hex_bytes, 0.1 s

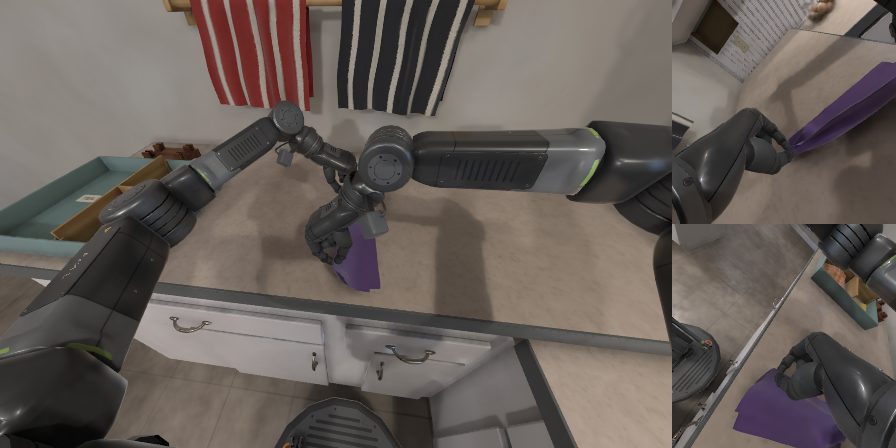R -5 354 268, 16 99 -3, -98 17 12, 0, tips 16 40 123, 18 54 124, 7 45 63, -10 43 56, -22 41 51. L 23 353 484, 18 98 7, -98 17 12, 0, tips 15 -41 124, 16 -56 125, 7 -45 63, -10 -43 56, -22 -42 51. Base. Head 8 42. Camera 429, 0 70 72, 100 0 0

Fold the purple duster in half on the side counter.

80189083E87D8087FDFFF80080080080080080080080080080080080080080080080588B84387C8087F4FFF800800800800800800800800800800800800800800800800800800800800
